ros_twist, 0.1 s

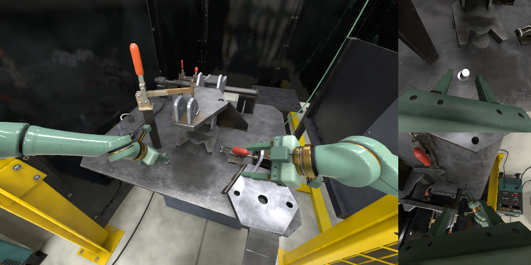R 470 -28 224, 22 79 -57, -93 0 -36, 70. L 529 303 64, 60 -23 -77, -36 -93 0, 52. Base. Head 17 41. Camera 174 25 564, 72 22 -66, 30 -95 0

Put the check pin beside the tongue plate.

right_twist: {linear: {x: 0.000, y: 0.000, z: 0.000}, angular: {x: 0.00, y: 0.00, z: 0.00}}
right_gripper: {position: 0.070}
left_twist: {linear: {x: 0.040, y: -0.016, z: -0.051}, angular: {x: 0.00, y: 0.00, z: 0.00}}
left_gripper: {position: 0.052}
cmd_vel: {linear: {x: 0.000, y: 0.000}, angular: {z: 0.00}}
head: {pan: 0.00, tilt: 0.00}
